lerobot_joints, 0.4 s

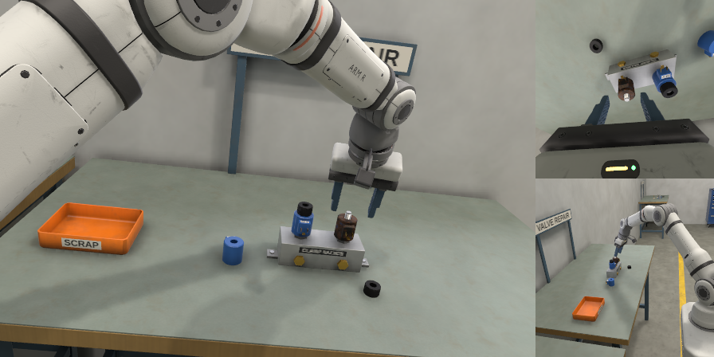R joints 47 45 68 15 51 -42, 592 -497 136, 34 -7 -94, 21 98 0, 56. Torso joints 485. Base. Camera -52 -286 443, 92 -7 -38, -3 -99 12
{"j1.pos": 46.5, "j2.pos": 44.6, "j3.pos": 68.2, "j4.pos": 14.6, "j5.pos": 51.2, "j6.pos": -42.0, "grip.pos": 51, "t1.pos": 485.2, "forward.pos": 0.0, "left.pos": 0.0, "turn_left.pos": 0.0}

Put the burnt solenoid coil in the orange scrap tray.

{"j1.pos": 46.3, "j2.pos": 44.9, "j3.pos": 68.3, "j4.pos": 15.6, "j5.pos": 50.3, "j6.pos": -41.5, "grip.pos": 51, "t1.pos": 485.2, "forward.pos": 0.1, "left.pos": 0.0, "turn_left.pos": 0.0}
